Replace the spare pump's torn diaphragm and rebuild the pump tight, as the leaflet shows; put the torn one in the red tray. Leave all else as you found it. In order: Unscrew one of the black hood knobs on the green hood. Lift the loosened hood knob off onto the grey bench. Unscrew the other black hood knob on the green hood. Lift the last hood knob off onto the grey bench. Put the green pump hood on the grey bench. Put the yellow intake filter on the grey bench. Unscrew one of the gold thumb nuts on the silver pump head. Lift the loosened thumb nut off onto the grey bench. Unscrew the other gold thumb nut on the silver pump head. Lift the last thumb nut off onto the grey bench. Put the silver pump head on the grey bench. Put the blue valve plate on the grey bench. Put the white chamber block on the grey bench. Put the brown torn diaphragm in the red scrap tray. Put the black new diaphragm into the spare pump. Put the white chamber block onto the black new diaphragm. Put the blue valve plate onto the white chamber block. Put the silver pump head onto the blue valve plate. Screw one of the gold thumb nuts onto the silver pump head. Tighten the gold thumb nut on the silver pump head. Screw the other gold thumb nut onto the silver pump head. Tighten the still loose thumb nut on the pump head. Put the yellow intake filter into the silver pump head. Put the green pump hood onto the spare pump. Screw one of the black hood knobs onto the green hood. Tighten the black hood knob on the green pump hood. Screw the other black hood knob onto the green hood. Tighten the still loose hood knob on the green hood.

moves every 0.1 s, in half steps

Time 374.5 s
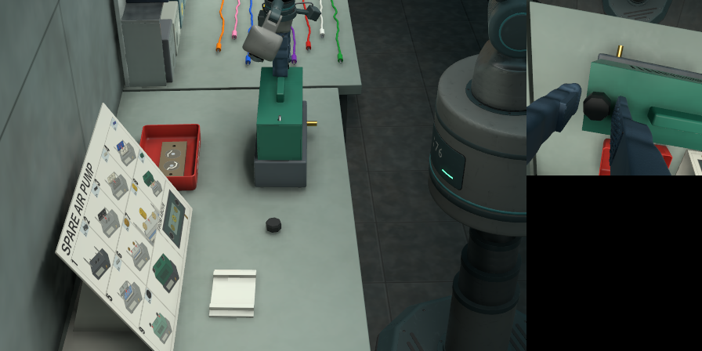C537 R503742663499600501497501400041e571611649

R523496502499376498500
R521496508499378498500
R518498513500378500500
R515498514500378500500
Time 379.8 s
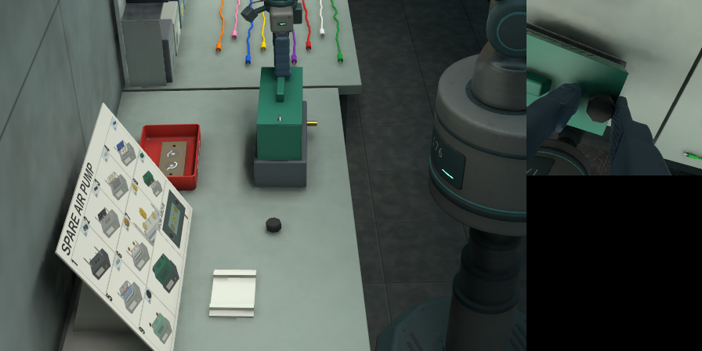C537 R504742672500600501497499600041e570612653

R498496501500478500500
R495496504500452500500
R490496501500418500500
R486498494500394500500
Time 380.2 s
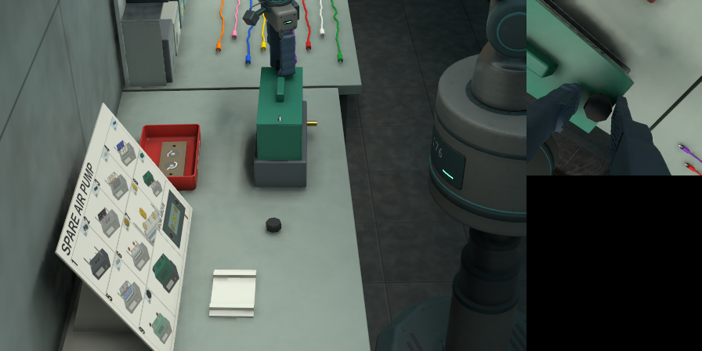C537 R501742672500600500456500590041e569613654

R486498487500382500500
R489498484500380500500
R492496481500380500500
R496496480498380501500
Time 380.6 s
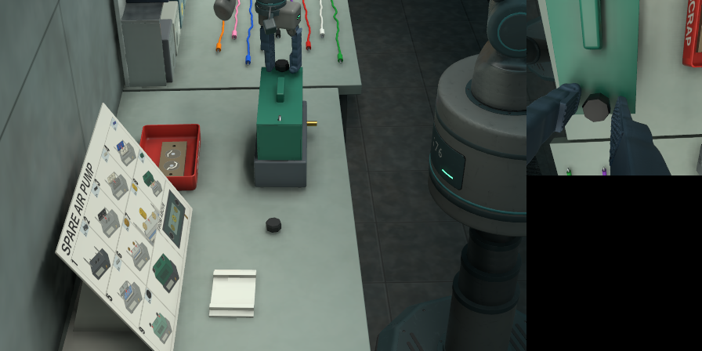C537 R499742669500600501403500525041e568614652

R500498479498380501500
R506498479498380501500
R511498480500380500500
R513496482500380500500
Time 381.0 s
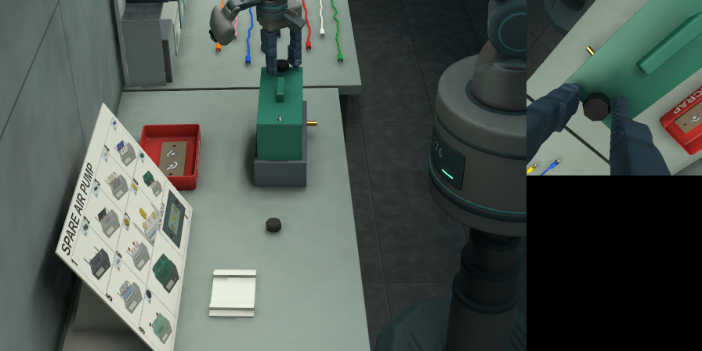C537 R500742665500600501419501442041e568613650

R516496483500380500500
R519496488498380501500
R521498492498380501500
R522498498500380500500
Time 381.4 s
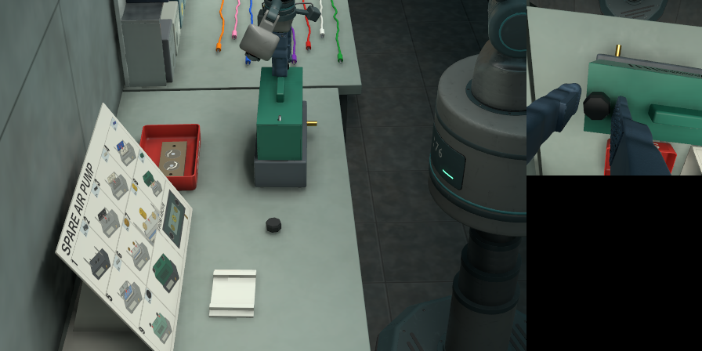C537 R503742663499600500492500400041e571611649

R523498500499380498500
R522496504499380498500
R521496508499380498500
R518496511500380500500
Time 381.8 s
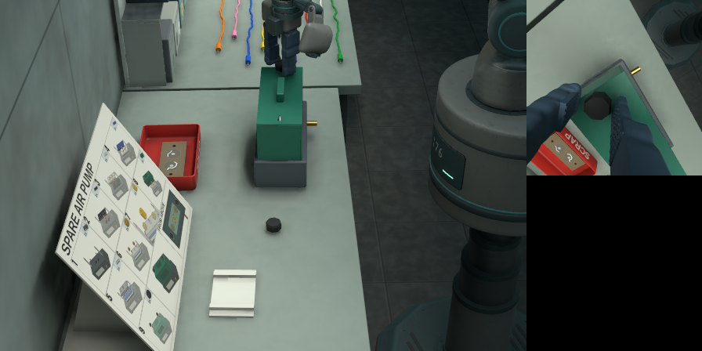C537 R507742665500600500571500429041e573610650

R515498514500378500500
R511498518502384499500
R506498515502406499500
R503496510500432500500
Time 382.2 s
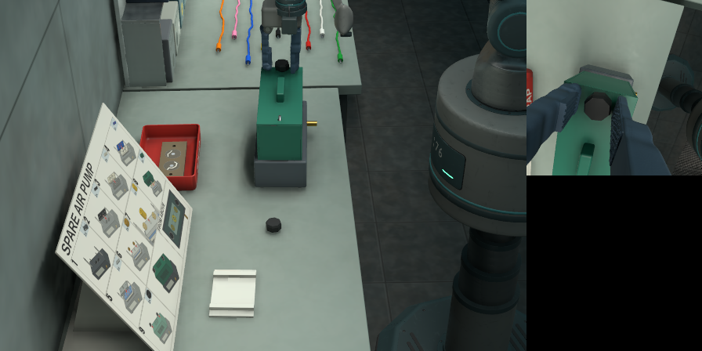C537 R508742668500600500600500496041e574610651

R497498505500464500500
R494498500500488500460
hold
hold
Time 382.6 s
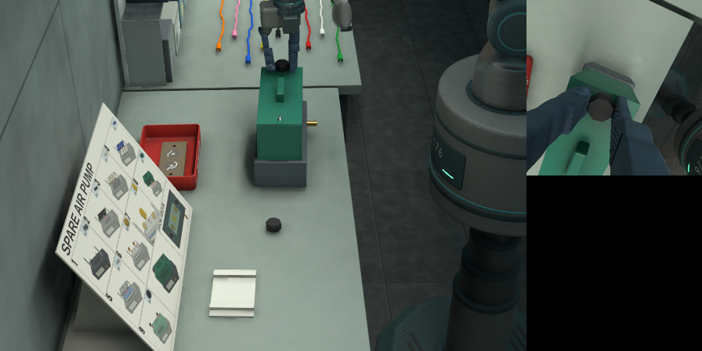C537 R508742668500600500600500507029e573610651

hold
R501496498501504502500
R501496496501524502500
R500496492501548502500
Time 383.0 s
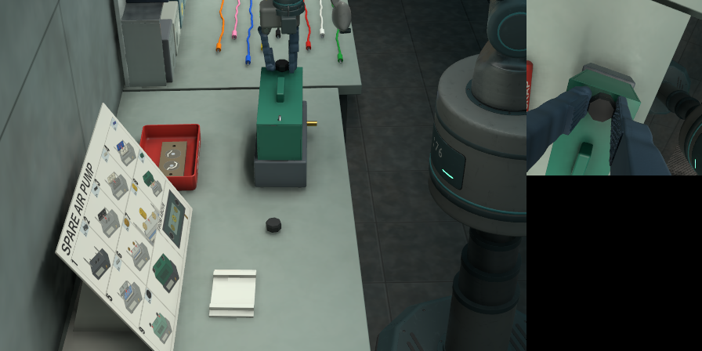C537 R507742668500600500600500496029e573610651

R499496488501580502500
R496496487501604502500
R494496485501618502500
R490496488501620502500
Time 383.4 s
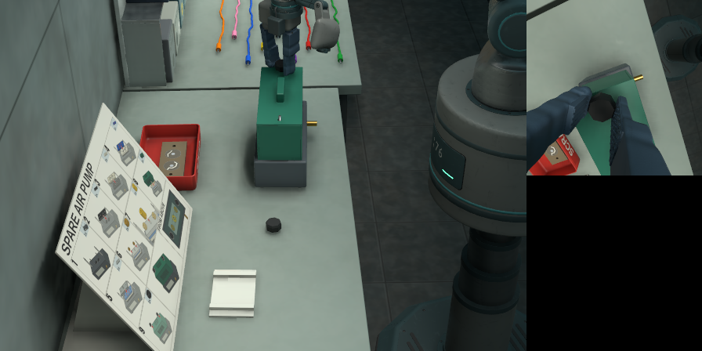C537 R506742666501600501570500429029e573610650

R488496489501620502500
R487496491501620502500
R486496496501620502500
R487496498501620502500
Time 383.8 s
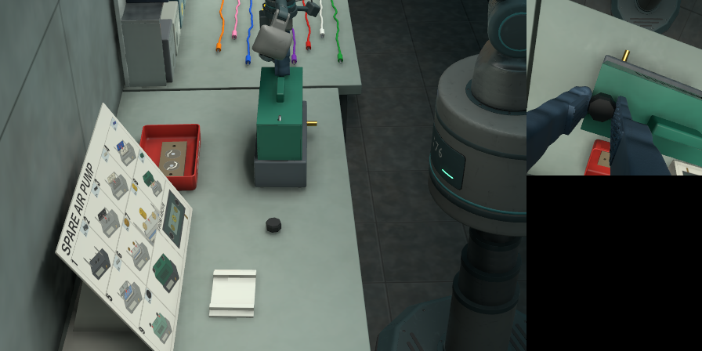C537 R503742665501600500491500400029e571611650

R488498501502620501500
R489498505502620501500
R490496507502620501500
R492496509502620501500
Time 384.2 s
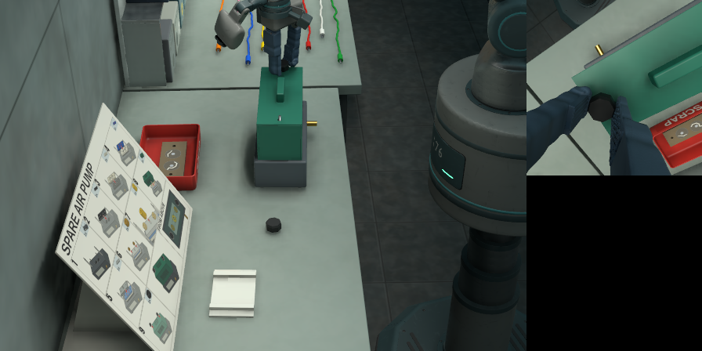C537 R501742666500600499418500442029e569613651

R495496512502622501500
R498496513502622501500
R501498512502620499500
R505496511502620499500
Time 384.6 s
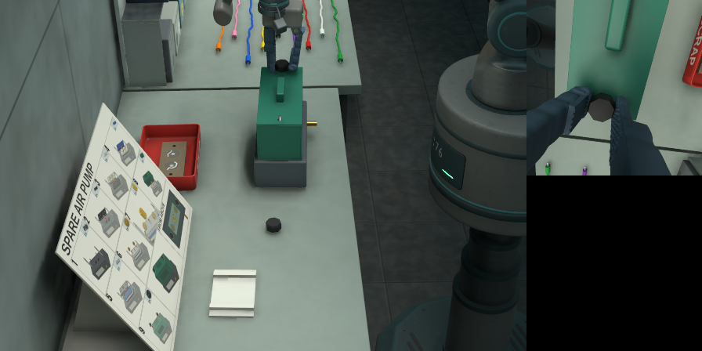C537 R500742669499600500403500525029e569613652

R507496510502620499500
R511496509502622499500
R512496507502622499500
R514496504502616499500
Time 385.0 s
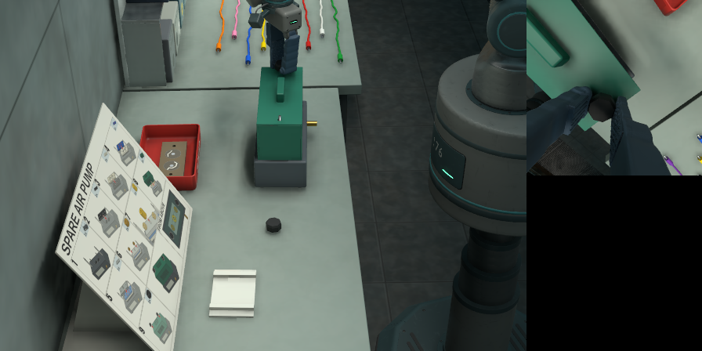C537 R502742672499600500457500590029e570612653

R513496500502594499500
R510496499501568498500
R505496496499536498500
R501496498500514500500
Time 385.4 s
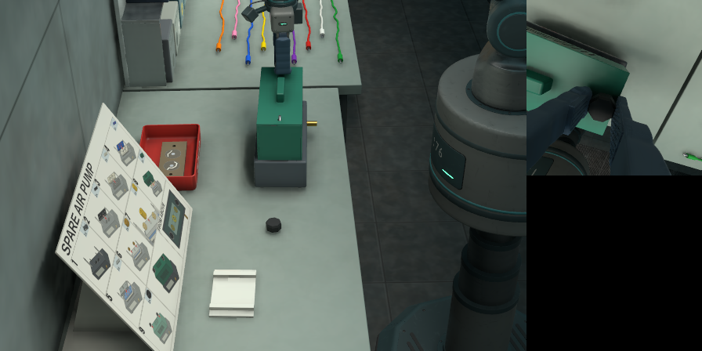C537 R504742672500600500497500600029e571612653

R501496498500502500500
hold
R501496498500500500512
hold
hold
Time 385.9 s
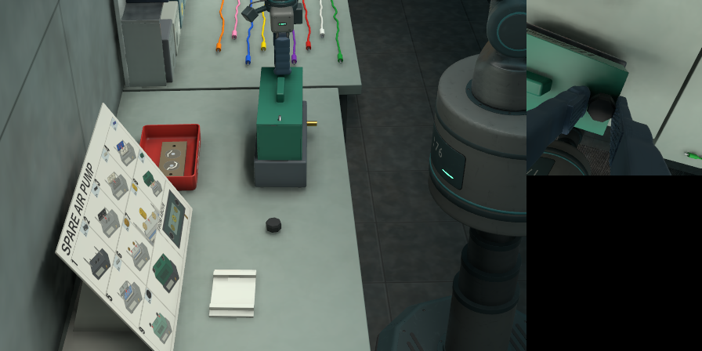C537 R504742672500600500498500600040e571612653

R501496496500498500500
R501496496500494500500
R498496501500476500500
R495496504500452500500
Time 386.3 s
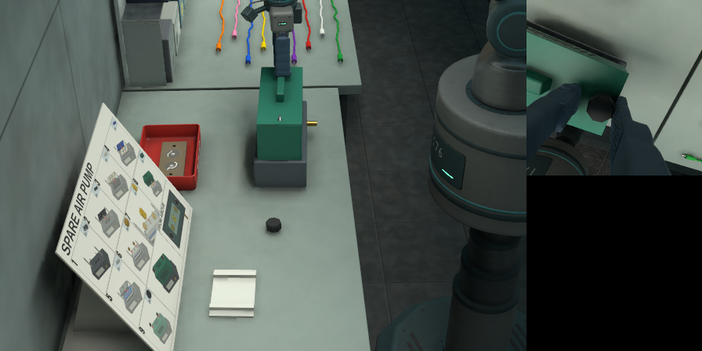C537 R503742672500600500491499600041e570612653

R490498501500420500500
R486498494500394500500
R486498487500382500500
R489498484500380500500
